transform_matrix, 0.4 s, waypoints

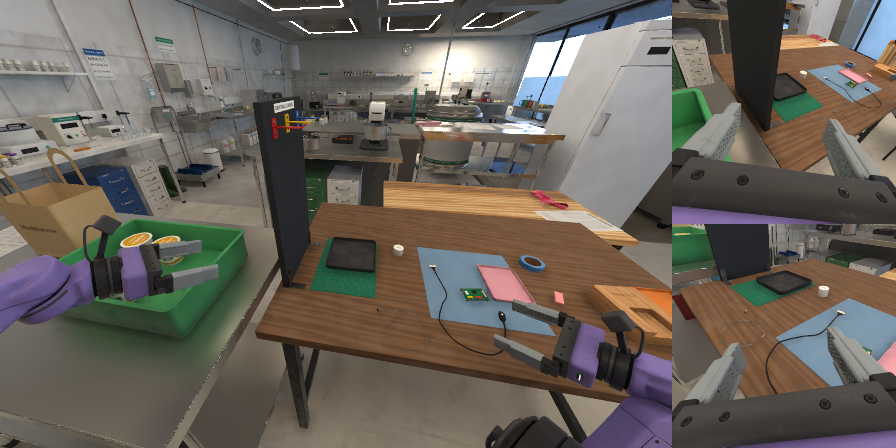R 219 -506 915, 94 19 -27, 25 -95 19, 94. L 580 22 1036, 23 -93 -28, -97 -24 -2, 94. Head -29 32. Camera 129 -43 1343, 75 -41 -52, -48 -88 0
right matrix: 0.226 0.246 0.943 0.219 0.244 -0.951 0.190 -0.506 0.943 0.187 -0.275 0.915; gripper: 0.094
left matrix: 0.049 -0.971 0.232 0.580 -0.278 -0.237 -0.931 0.022 0.959 -0.019 -0.282 1.036; gripper: 0.094
head: -0.499 0.551

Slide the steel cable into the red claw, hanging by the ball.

right matrix: 0.217 0.549 0.807 0.314 0.478 -0.781 0.402 -0.492 0.851 0.299 -0.432 0.955
head: -0.502 0.553
